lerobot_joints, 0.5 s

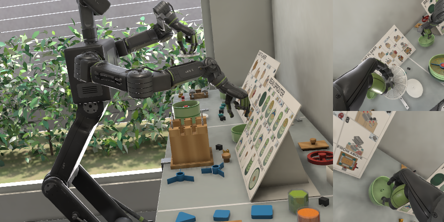R joints 78 45 -80 86 53 -68 55, 618 -259 101, -1 1 -100, 99 -17 -1, 24, tips 15 19 124, 15 74 126, 6 43 74, -10 40 66, -21 39 60. L joints 100 33 -65 115 75 -102 67, 441 79 323, -1 1 -100, -98 18 1, 11, tips 15 -32 124, 24 -58 125, 6 -58 125, -10 -43 56, -22 -41 51. Torso joints 447. Base. Camera 487 -1898 583, -9 96 -26, 99 6 -13
{"right_j1.pos": 77.7, "right_j2.pos": 45.2, "right_j3.pos": -79.7, "right_j4.pos": 85.8, "right_j5.pos": 52.5, "right_j6.pos": -67.5, "right_j7.pos": 55.3, "right_grip.pos": 25, "right_thumb_x.pos": 14.8, "right_thumb_y.pos": 19.5, "right_thumb_z.pos": 124.4, "right_index_x.pos": 15.1, "right_index_y.pos": 74.3, "right_index_z.pos": 125.7, "right_middle_x.pos": 6.1, "right_middle_y.pos": 43.4, "right_middle_z.pos": 74.1, "right_ring_x.pos": -9.9, "right_ring_y.pos": 40.2, "right_ring_z.pos": 66.2, "right_little_x.pos": -21.5, "right_little_y.pos": 38.8, "right_little_z.pos": 59.7, "left_j1.pos": 99.6, "left_j2.pos": 33.2, "left_j3.pos": -65.3, "left_j4.pos": 115.0, "left_j5.pos": 74.9, "left_j6.pos": -101.5, "left_j7.pos": 66.5, "left_grip.pos": 11, "left_thumb_x.pos": 14.8, "left_thumb_y.pos": -32.1, "left_thumb_z.pos": 124.3, "left_index_x.pos": 24.1, "left_index_y.pos": -57.6, "left_index_z.pos": 125.2, "left_middle_x.pos": 5.7, "left_middle_y.pos": -57.9, "left_middle_z.pos": 125.0, "left_ring_x.pos": -9.9, "left_ring_y.pos": -42.8, "left_ring_z.pos": 55.8, "left_little_x.pos": -21.7, "left_little_y.pos": -41.4, "left_little_z.pos": 50.8, "t1.pos": 447.0, "forward.pos": 0.0, "left.pos": 0.0, "turn_left.pos": 0.0}

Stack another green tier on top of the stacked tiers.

{"right_j1.pos": 76.6, "right_j2.pos": 43.1, "right_j3.pos": -79.7, "right_j4.pos": 79.4, "right_j5.pos": 52.0, "right_j6.pos": -64.3, "right_j7.pos": 52.6, "right_grip.pos": 25, "right_thumb_x.pos": 14.8, "right_thumb_y.pos": 19.1, "right_thumb_z.pos": 124.4, "right_index_x.pos": 15.0, "right_index_y.pos": 74.7, "right_index_z.pos": 125.6, "right_middle_x.pos": 6.1, "right_middle_y.pos": 43.5, "right_middle_z.pos": 74.3, "right_ring_x.pos": -10.0, "right_ring_y.pos": 40.2, "right_ring_z.pos": 66.0, "right_little_x.pos": -20.9, "right_little_y.pos": 38.9, "right_little_z.pos": 59.1, "left_j1.pos": 99.6, "left_j2.pos": 33.2, "left_j3.pos": -65.3, "left_j4.pos": 115.0, "left_j5.pos": 74.9, "left_j6.pos": -101.6, "left_j7.pos": 66.6, "left_grip.pos": 0, "left_thumb_x.pos": 17.1, "left_thumb_y.pos": -40.4, "left_thumb_z.pos": 122.1, "left_index_x.pos": 22.7, "left_index_y.pos": -52.5, "left_index_z.pos": 123.7, "left_middle_x.pos": 5.6, "left_middle_y.pos": -53.9, "left_middle_z.pos": 123.0, "left_ring_x.pos": -10.0, "left_ring_y.pos": -42.2, "left_ring_z.pos": 56.0, "left_little_x.pos": -21.2, "left_little_y.pos": -41.0, "left_little_z.pos": 51.0, "t1.pos": 447.0, "forward.pos": 0.0, "left.pos": 0.0, "turn_left.pos": 0.0}
